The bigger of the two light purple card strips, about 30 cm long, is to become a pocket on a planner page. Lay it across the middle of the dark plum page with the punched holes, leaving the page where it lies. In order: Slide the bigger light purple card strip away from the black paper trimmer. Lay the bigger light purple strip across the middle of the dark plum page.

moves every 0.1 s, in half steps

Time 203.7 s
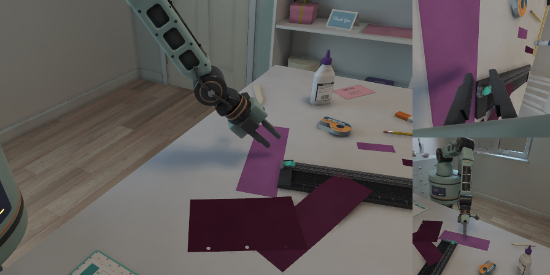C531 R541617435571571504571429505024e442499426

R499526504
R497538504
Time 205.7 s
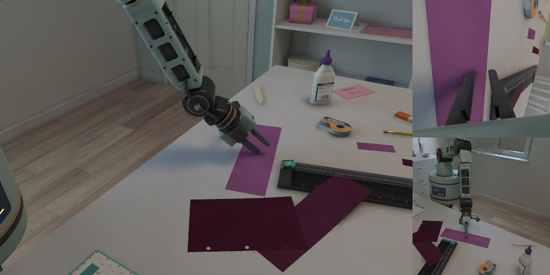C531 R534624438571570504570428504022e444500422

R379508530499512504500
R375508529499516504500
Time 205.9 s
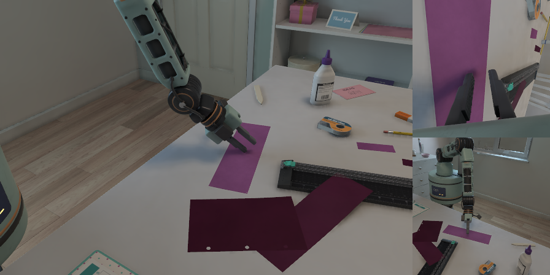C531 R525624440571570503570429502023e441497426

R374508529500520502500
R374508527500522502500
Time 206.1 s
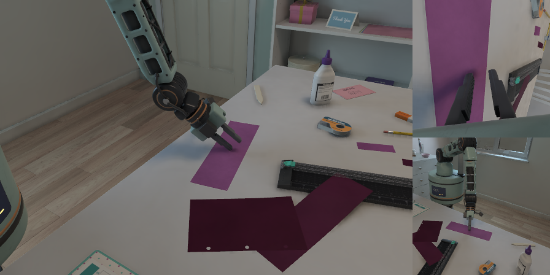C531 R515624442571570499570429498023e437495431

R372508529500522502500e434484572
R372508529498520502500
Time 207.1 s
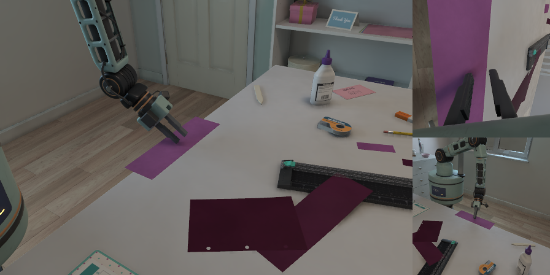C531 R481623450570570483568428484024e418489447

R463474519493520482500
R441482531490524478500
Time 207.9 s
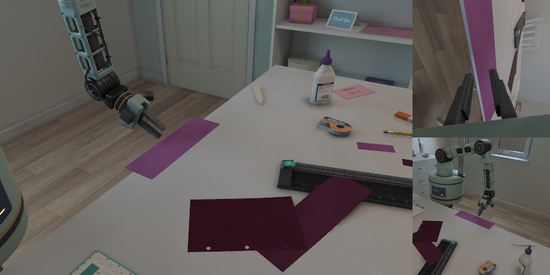C531 R467624457577549458543413478024e411504459

R518520483493516484500
R529510477496508491500
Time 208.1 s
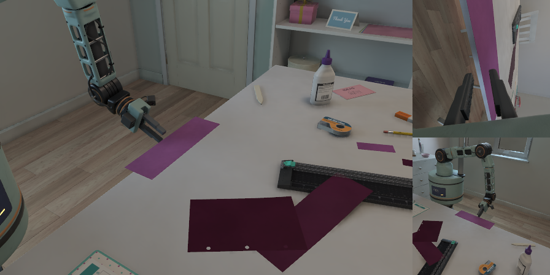C531 R467626456576544453537410477024e412509461

R535504477
R535502479
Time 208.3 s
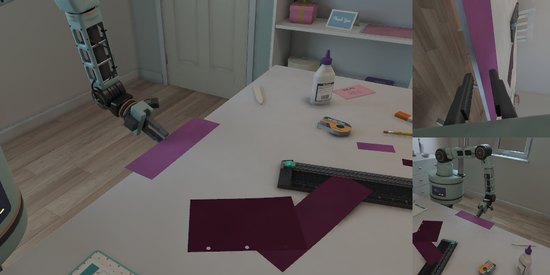C531 R470627454576542451536409477024e413510460

R523500486
hold
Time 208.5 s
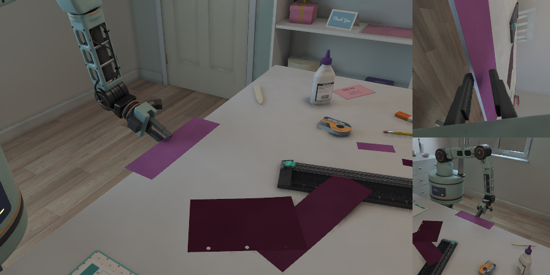C531 R473627452576542451536409477024e414510459

R507498497
R502498498
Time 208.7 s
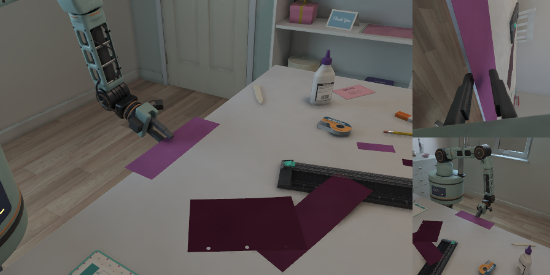C531 R473627452577542451536409477024e415510459

hold
hold
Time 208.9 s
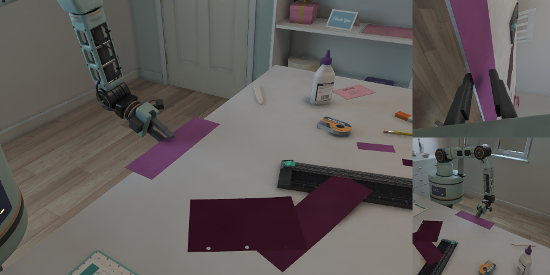C531 R474627452577542451536409477024e415510459

R498500500500500500476
R498498500
hold
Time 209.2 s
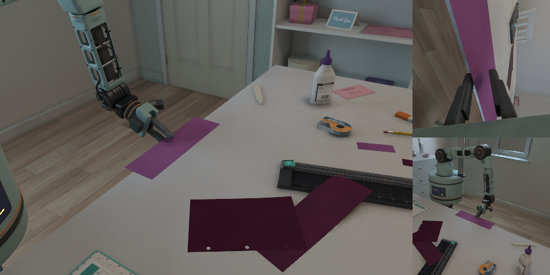C531 R474627452577542451536409477020e415510459

hold
R500498500
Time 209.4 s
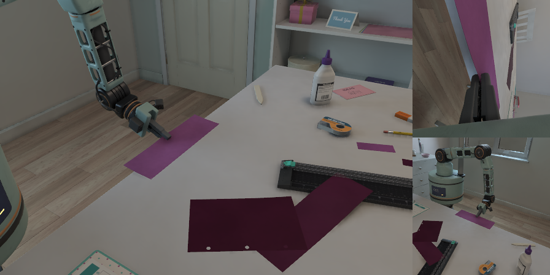C531 R473627452577542451536409477001e415510459

hold
hold
R502496498
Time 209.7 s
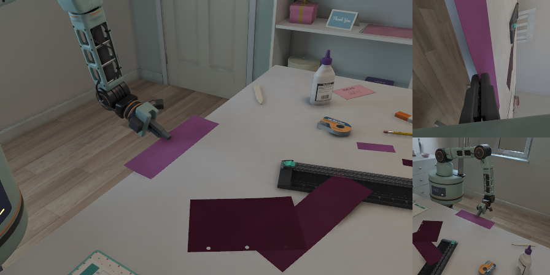C531 R473626452576542451536409477001e415510459

R503492496
R505488497
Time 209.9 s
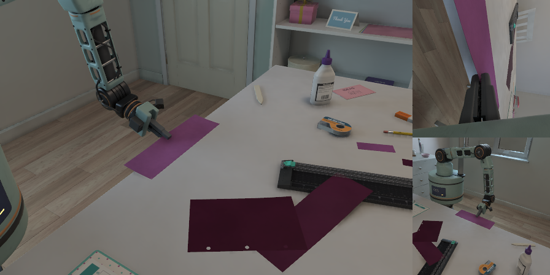C531 R474626452577542452536409477001e415510459

R505484495
R505468495
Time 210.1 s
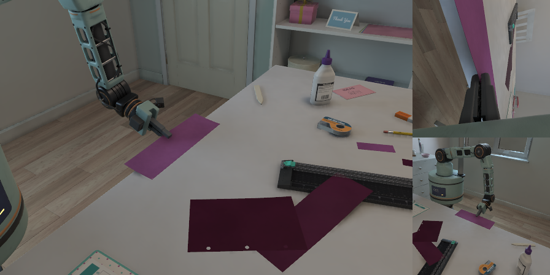C531 R474625452576542452536409477001e415509459

R507450493
R508426489
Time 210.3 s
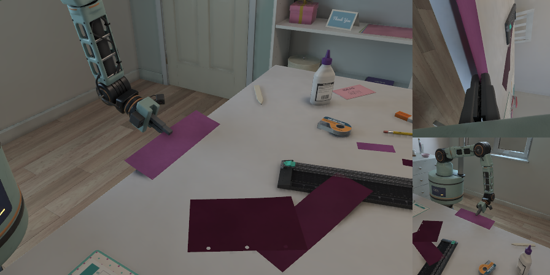C531 R475621451577543452536409477001e415506458

R505414485
R508416479
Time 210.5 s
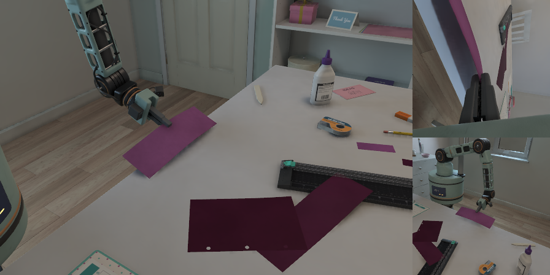C531 R475614450577543452536410477001e414500456

R511432476
R510456480
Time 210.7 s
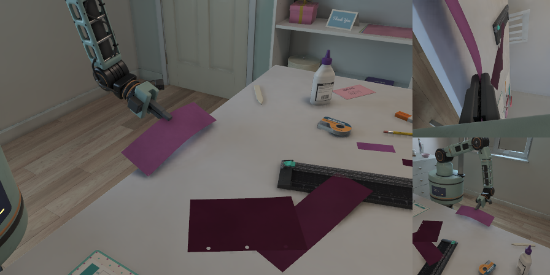C531 R476608448577543452536410477001e414494453

hold
hold
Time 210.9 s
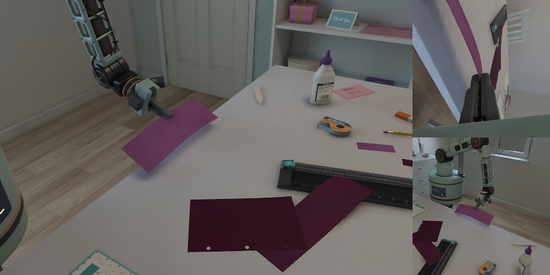C531 R477607447576542452536409477001e414492452

hold
hold
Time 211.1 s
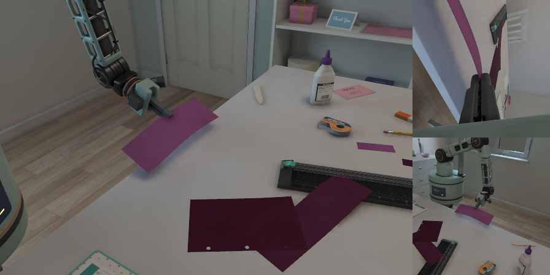C531 R477607447576542451536409477001e414492452

hold
hold
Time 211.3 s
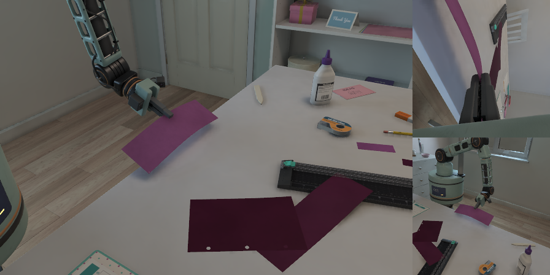C531 R477607447576542451536409477001e414492452

hold
R495498503
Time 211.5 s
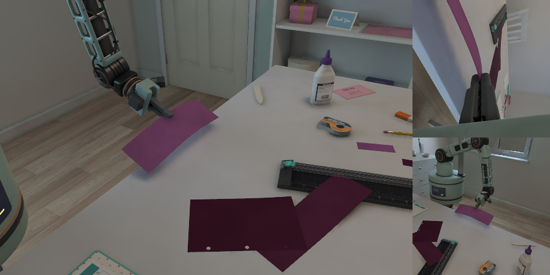C531 R477607447576542451536409477001e414492452

hold
hold
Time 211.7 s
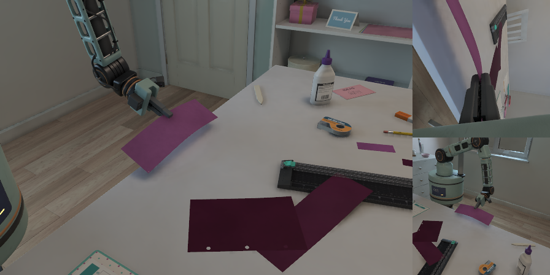C531 R476607447576542451536409477001e414491452

hold
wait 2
R506498489500498500500
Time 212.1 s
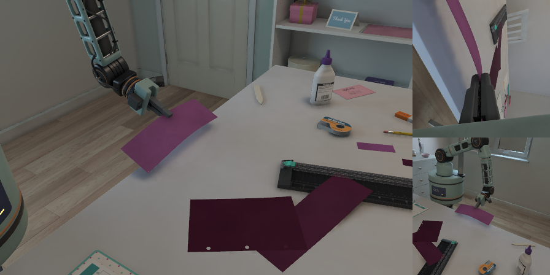C531 R476607447576542452536409477001e414491452

R513496476500494500500
R528490453500488502500
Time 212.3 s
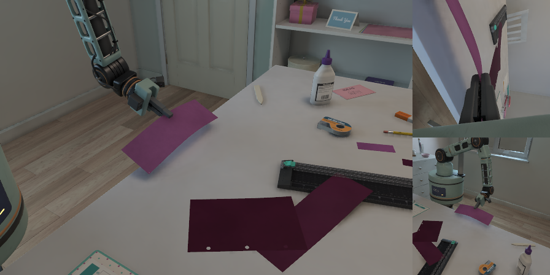C531 R477606446577542452536409478001e414491451

R539484430502482502500
R552480407501476504500
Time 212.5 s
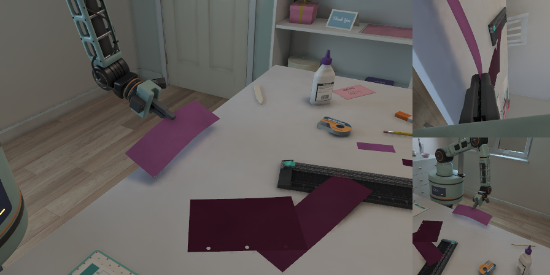C531 R480606442579543456538410479001e415489449

R559478392501472504500
R563482382501470504500
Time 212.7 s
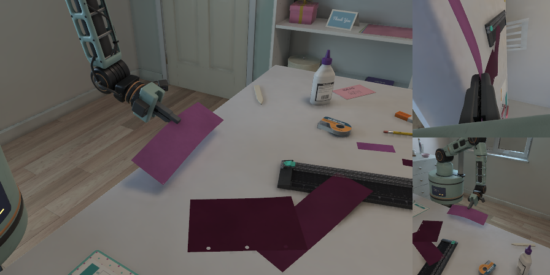C531 R484604433581544461540410482001e418485445

R566486379501468504500
R564488380501468504500
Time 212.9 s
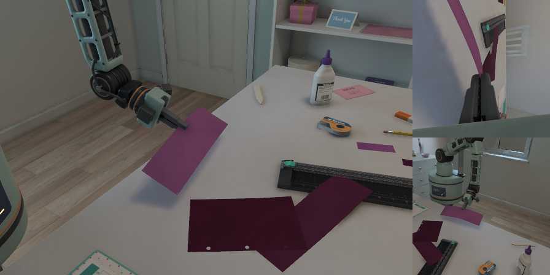C531 R490603424584545468542411485001e422483439

R564492380501470506500
R564498378501470506500
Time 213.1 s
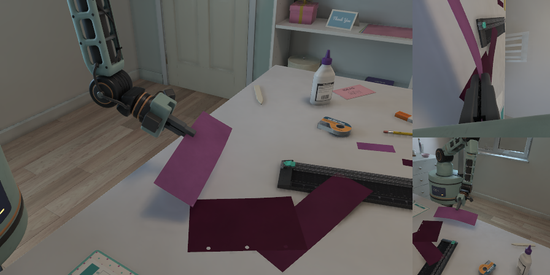C531 R495602414586546476544411488001e427481433

R564504378501470504500e570498396
R562510376501472504500e572508390
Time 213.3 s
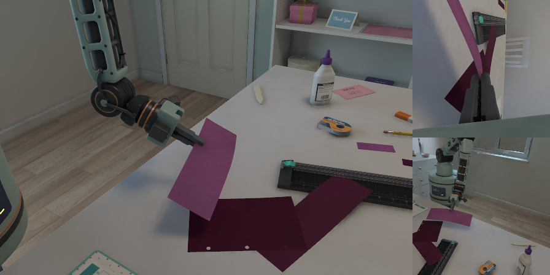C531 R501602405586547482546412492001e432481424

R562516378501472504500e568514387
R562520380501474504500e565520383
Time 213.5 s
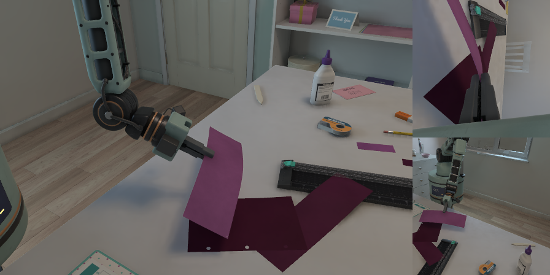C531 R506603395587548489548412495001e438482416

R558526387501474504500e560528386
R548540406502478502500e556542405
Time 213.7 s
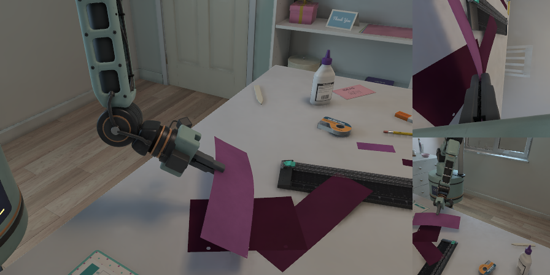C531 R511605386587549495549413498001e443484407

R535554432502484502500e549556430
R518566461e543566462
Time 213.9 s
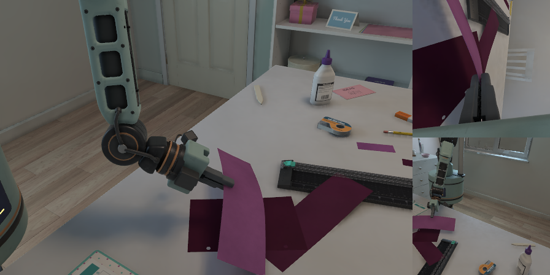C531 R514609379587550500550413500001e447488400

R508566481e534566483
R497558493500498500500e525558497
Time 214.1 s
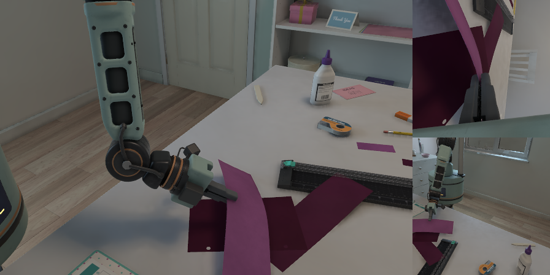C531 R515614377587550501550413501001e450493398

R492550498
R488540500
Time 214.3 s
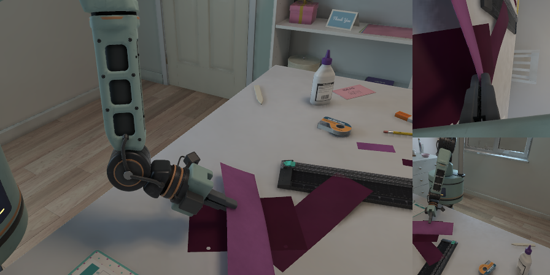C531 R515619377587550502550413501001e452497398

R489530502
R492518500
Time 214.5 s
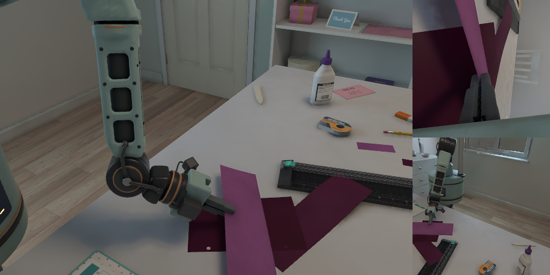C531 R514621377587550502550413501001e453500398

R496510501
hold
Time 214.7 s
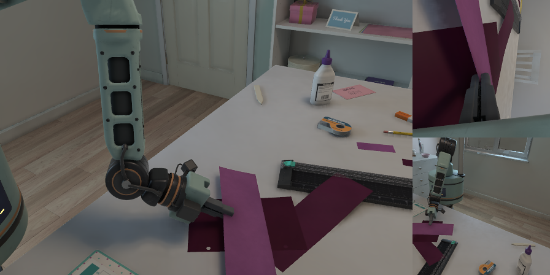C531 R513623377587550502550413501001e453501398

hold
hold
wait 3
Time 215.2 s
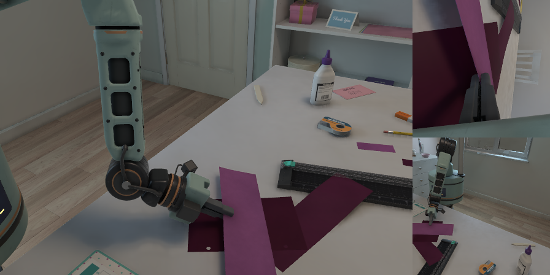C531 R513623377587550502550413501001e453501398

R500498498
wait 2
R500498500500500500510
hold
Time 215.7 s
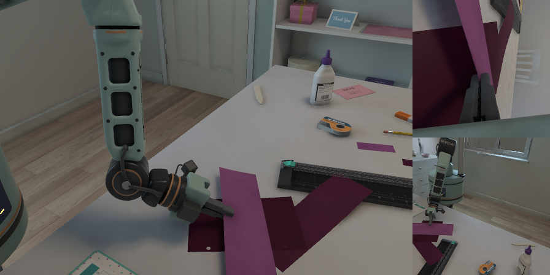C531 R514623377587550502550413501001e453501398

hold
hold
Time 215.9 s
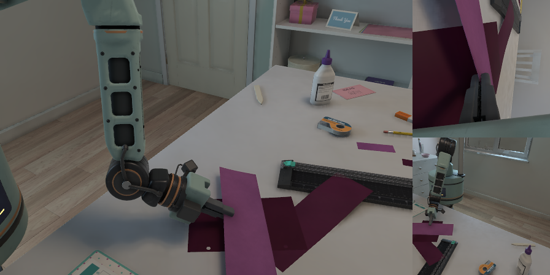C531 R514623377587550502550413501005e453501398

hold
hold
